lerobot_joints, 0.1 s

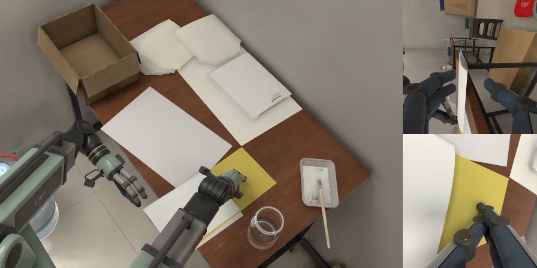R joints -21 81 92 -3 -45 4, 660 56 11, 57 18 -80, 77 25 59, 0, tips 0 23 143, 12 19 157, -12 18 157. L joints 36 62 42 63 -107 -126, 412 175 6, 13 -96 -24, -3 24 -97, 43, tips 0 30 145, 12 -29 147, -12 -29 147. Torso joints 503. Camera 168 -281 1155, 38 39 -84, 79 -61 8
{"right_j1.pos": -21.0, "right_j2.pos": 81.5, "right_j3.pos": 91.5, "right_j4.pos": -2.6, "right_j5.pos": -45.2, "right_j6.pos": 4.3, "right_grip.pos": 0, "right_thumb_x.pos": 0.0, "right_thumb_y.pos": 22.7, "right_thumb_z.pos": 142.7, "right_index_x.pos": 11.5, "right_index_y.pos": 18.8, "right_index_z.pos": 156.7, "right_middle_x.pos": -11.5, "right_middle_y.pos": 18.5, "right_middle_z.pos": 156.9, "left_j1.pos": 36.0, "left_j2.pos": 61.9, "left_j3.pos": 42.3, "left_j4.pos": 63.5, "left_j5.pos": -106.8, "left_j6.pos": -125.7, "left_grip.pos": 34, "left_thumb_x.pos": 0.0, "left_thumb_y.pos": 30.5, "left_thumb_z.pos": 145.3, "left_index_x.pos": 11.5, "left_index_y.pos": -29.5, "left_index_z.pos": 146.7, "left_middle_x.pos": -11.5, "left_middle_y.pos": -29.5, "left_middle_z.pos": 146.7, "t1.pos": 503.5}

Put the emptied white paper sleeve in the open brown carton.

{"right_j1.pos": -20.9, "right_j2.pos": 81.4, "right_j3.pos": 94.0, "right_j4.pos": -2.5, "right_j5.pos": -45.8, "right_j6.pos": 4.1, "right_grip.pos": 0, "right_thumb_x.pos": 0.0, "right_thumb_y.pos": 35.1, "right_thumb_z.pos": 134.4, "right_index_x.pos": 11.5, "right_index_y.pos": -18.2, "right_index_z.pos": 144.7, "right_middle_x.pos": -11.5, "right_middle_y.pos": -18.5, "right_middle_z.pos": 143.9, "left_j1.pos": 33.8, "left_j2.pos": 61.2, "left_j3.pos": 32.7, "left_j4.pos": 64.6, "left_j5.pos": -104.7, "left_j6.pos": -125.4, "left_grip.pos": 27, "left_thumb_x.pos": 0.0, "left_thumb_y.pos": 26.0, "left_thumb_z.pos": 145.3, "left_index_x.pos": 11.5, "left_index_y.pos": -25.0, "left_index_z.pos": 146.7, "left_middle_x.pos": -11.5, "left_middle_y.pos": -25.0, "left_middle_z.pos": 146.7, "t1.pos": 503.1}
